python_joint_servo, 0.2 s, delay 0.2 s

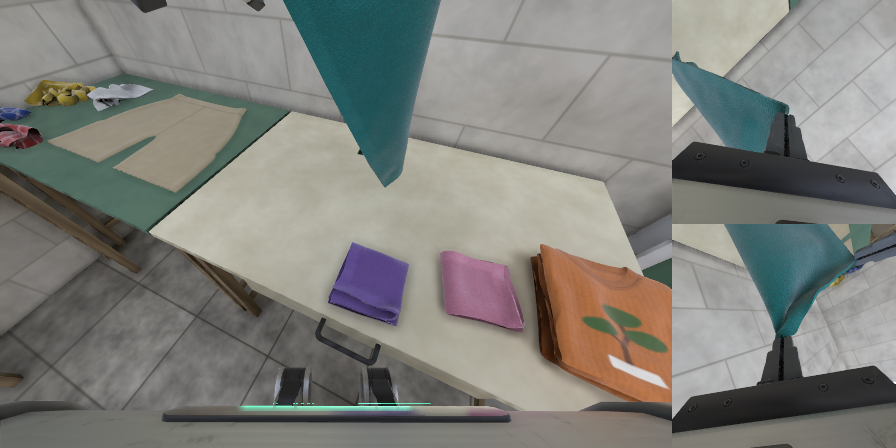R joints 117 45 -68 83 100 -70 19, 540 -154 1330, 68 57 -47, -56 81 18, 3. L joints 112 36 -77 118 54 -83 14, 498 66 1220, 91 -19 -38, 42 45 79, 3. Torso joints 371. Base. Head 0 52. Camera 115 0 1237, 62 0 -79, 0 -100 0
right.servo_j([2.038, 0.782, -1.185, 1.444, 1.750, -1.225, 0.328])
right.gripper.move(0.003)
left.servo_j([1.951, 0.632, -1.337, 2.068, 0.938, -1.441, 0.243])
left.gripper.move(0.003)
torso.move(0.371)
base.move(0.000, 0.000, 0.000)
head.move(0.001, 0.907)

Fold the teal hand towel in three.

right.servo_j([2.019, 0.801, -1.182, 1.471, 1.775, -1.211, 0.613])
right.gripper.move(0.002)
left.servo_j([1.997, 0.637, -1.340, 2.035, 0.977, -1.464, 0.126])
left.gripper.move(0.000)
